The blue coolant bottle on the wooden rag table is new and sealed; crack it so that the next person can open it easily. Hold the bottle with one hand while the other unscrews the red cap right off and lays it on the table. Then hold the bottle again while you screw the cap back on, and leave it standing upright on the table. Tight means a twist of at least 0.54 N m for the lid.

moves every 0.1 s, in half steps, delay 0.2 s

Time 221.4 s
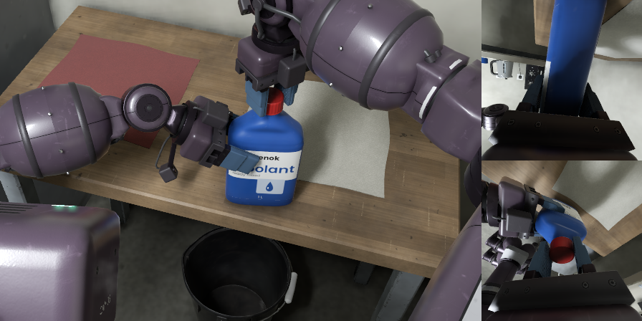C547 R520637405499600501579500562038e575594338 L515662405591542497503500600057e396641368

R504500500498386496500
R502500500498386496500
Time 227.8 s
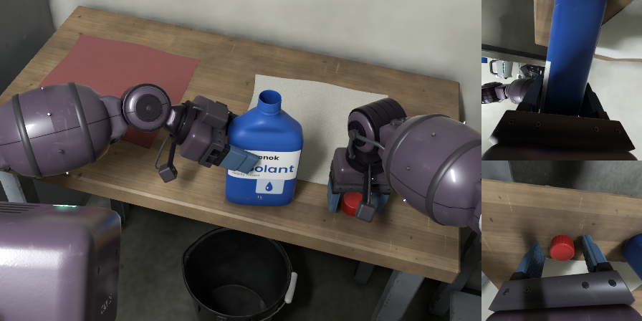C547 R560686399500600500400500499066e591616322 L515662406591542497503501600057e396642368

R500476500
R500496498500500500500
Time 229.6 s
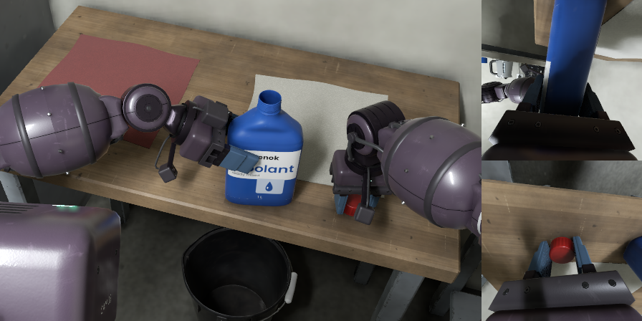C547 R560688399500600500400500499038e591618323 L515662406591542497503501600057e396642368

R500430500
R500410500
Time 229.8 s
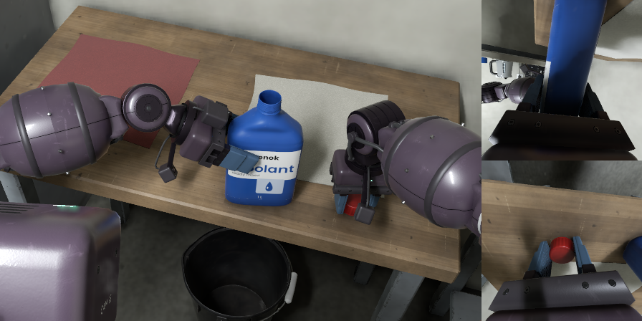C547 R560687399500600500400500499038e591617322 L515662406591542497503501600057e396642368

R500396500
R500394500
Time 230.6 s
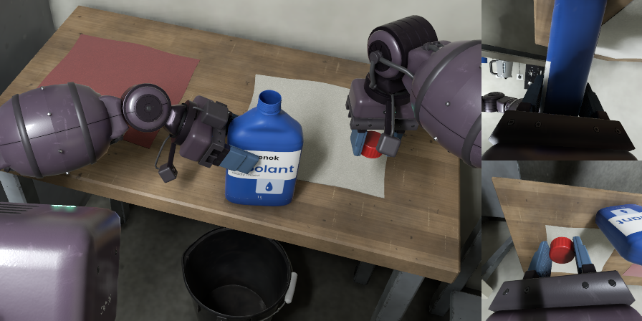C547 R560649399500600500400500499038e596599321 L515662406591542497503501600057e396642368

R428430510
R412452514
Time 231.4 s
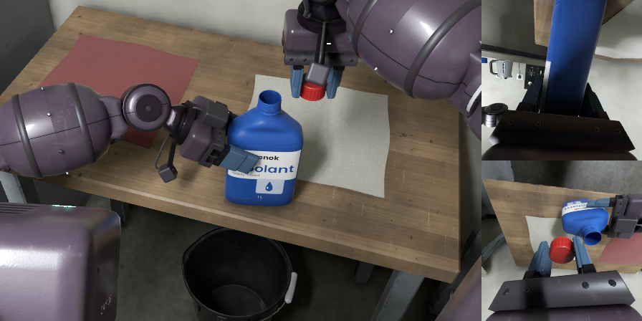C547 R532628403500600499400500499038e581590334 L515662406591542497503501600057e396642368

R475506503
R492510501
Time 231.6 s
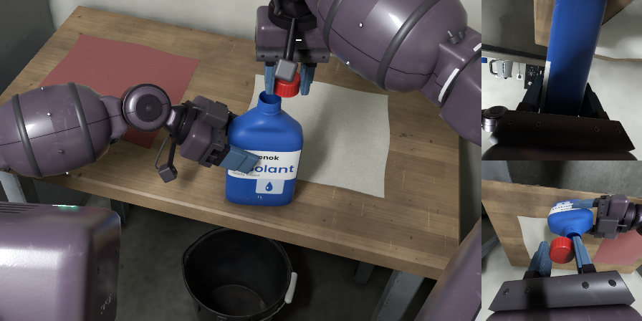C547 R524628404500600500400500499038e576589337 L515662406591542497503501600057e396642368

hold
R502502500
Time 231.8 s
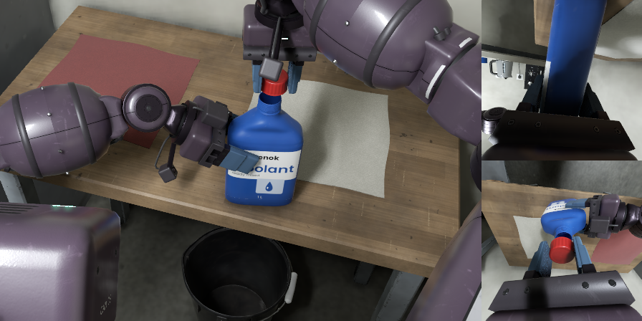C547 R520628404500600500400500499038e574589338 L515662406591542497503501600057e396642368

hold
hold
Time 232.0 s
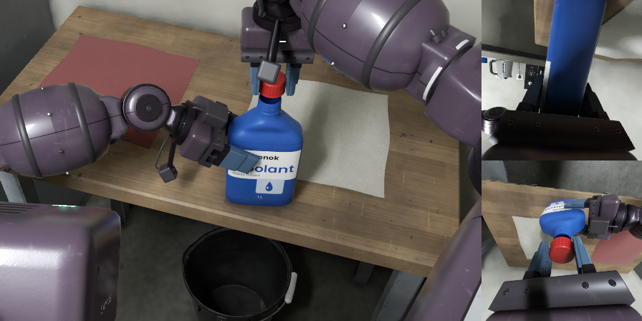C547 R520629404500600500400500499038e574590338 L515662406591542497503501600057e396642368

R500502500
R498508500
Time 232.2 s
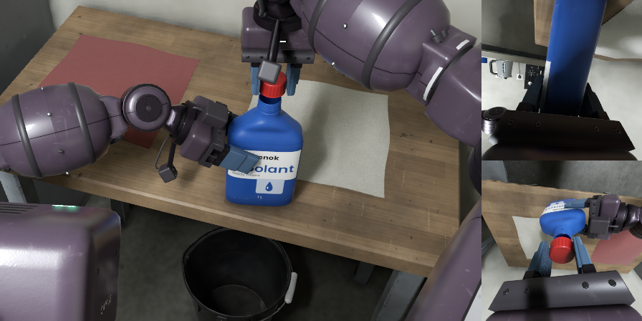C547 R520629405500600500400500499038e574590338 L515662406591542497503501600057e396642368

R496512500
R498512500
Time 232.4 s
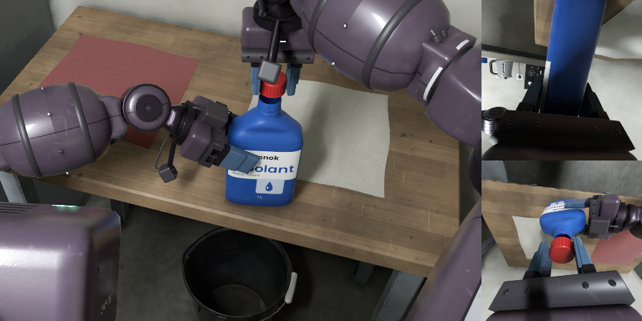C547 R520629405500600500400500499038e574590338 L515662406591542497503501600057e396642368

R500512500
R500512500
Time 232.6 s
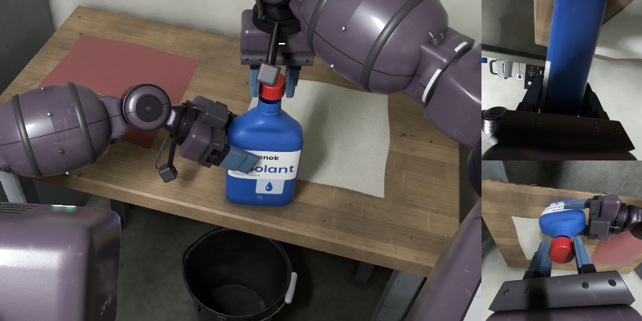C547 R520630405500600500400500499038e574591338 L515662406591542497503501600057e396642368

R500512500
R500512500
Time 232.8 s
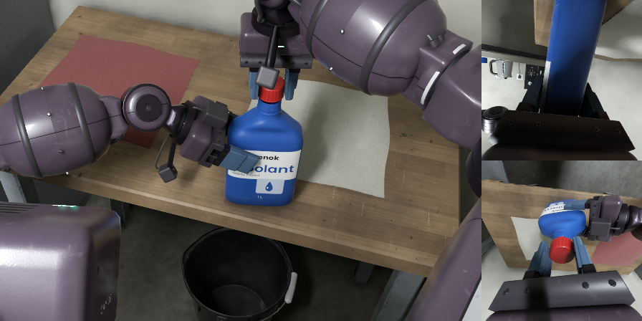C547 R520631405500600500400500499038e574591338 L515662406591542497503501600057e396642368

R500514500
R500514500
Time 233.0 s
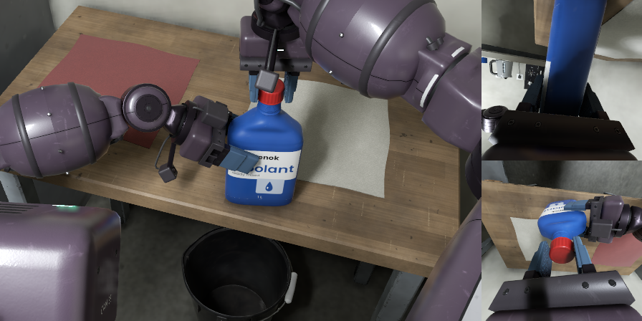C547 R520633405500600500400500499038e574592338 L515662406591542497503501600057e396642368

R500512500
R500512498
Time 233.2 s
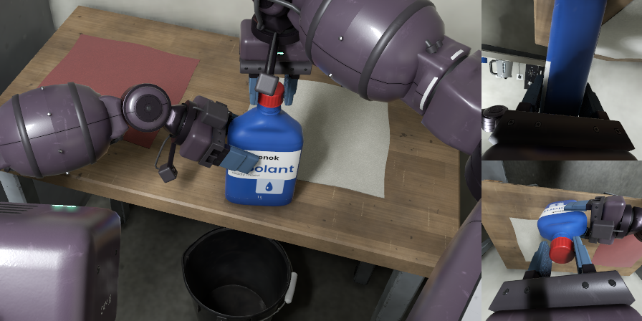C547 R520634405500600500400500499038e574592338 L515662406591542497503501600057e396642368

R500512500
R500512500
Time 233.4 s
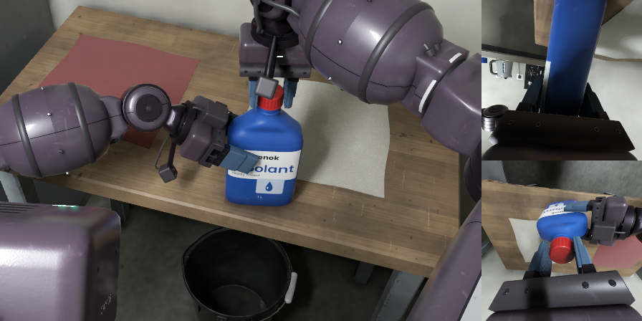C547 R520635405500600500400500499038e574593338 L515662406591542497503501600057e396642368

R500512500
R500500500 L500500500
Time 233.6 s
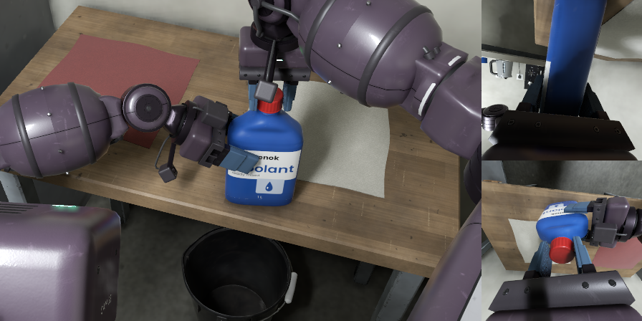C547 R520637404500600500400500499038e574594338 L515662406591542497503501600057e396642368

hold
hold
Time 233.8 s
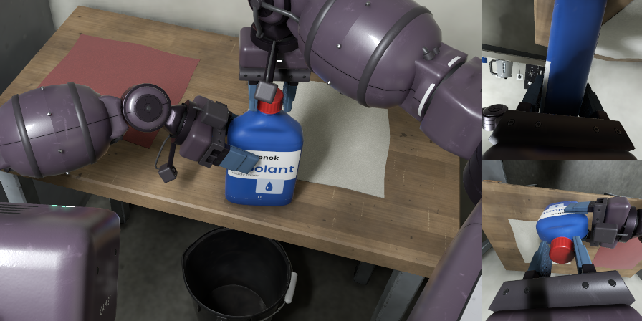C547 R520637404500600500400500499038e574594338 L515662406591542497503501600057e396642368

hold
hold
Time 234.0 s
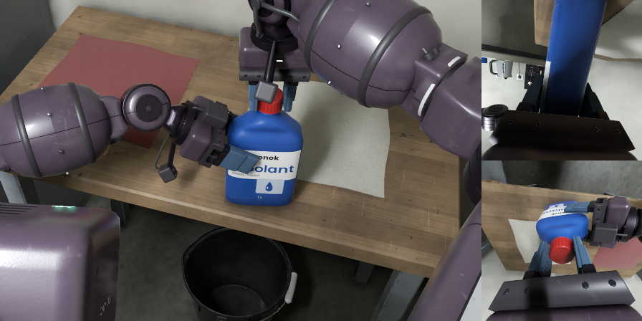C547 R520637404500600500400500499038e574594338 L515662406591542497503501600057e396642368

hold
R500500500500534500500
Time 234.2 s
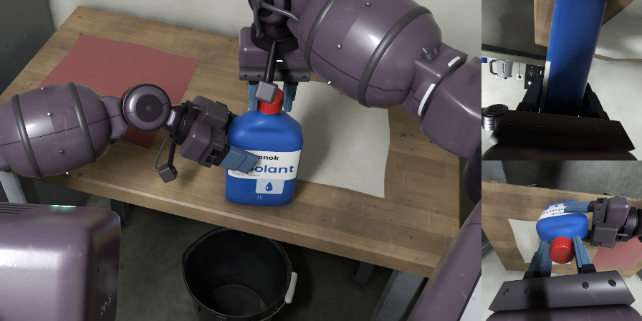C547 R520637404500600500400500499038e574594338 L515662406591542497503501600057e396642368

R500502500500570500500
R500502500502596500500
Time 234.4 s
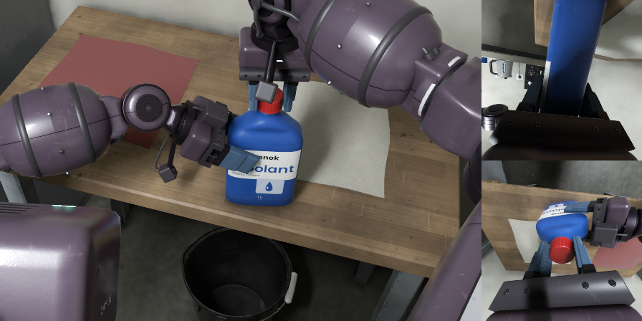C547 R520637404500600500400500499038e574594338 L515662406591542497503501600057e396642368

R500502500502606500500
R500502500502610500500
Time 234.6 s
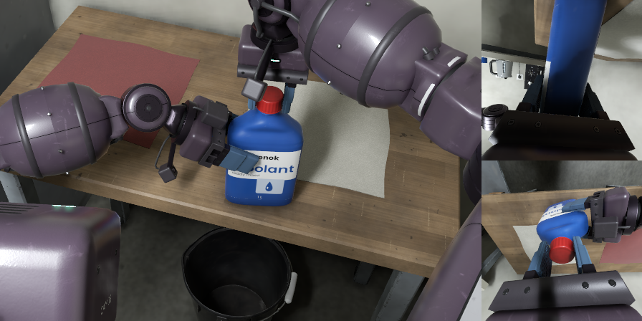C547 R520637404500600500402500521038e574594338 L515662406591542497503501600057e396642368

R500504502502612500500
R502504500502612500500
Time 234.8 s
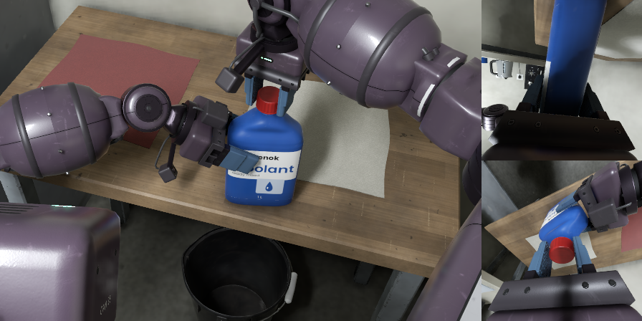C547 R520637404500600500416500554038e574594338 L515662405591542497503501600057e396642368

R502504500502612500500
R502504500502612500500
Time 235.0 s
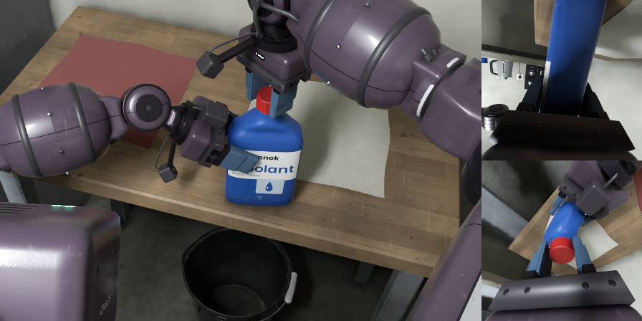C547 R520637404500600500442500582038e574594338 L515662405591542497503501600057e396642368

R502504500502612498500
R502504500502614498500
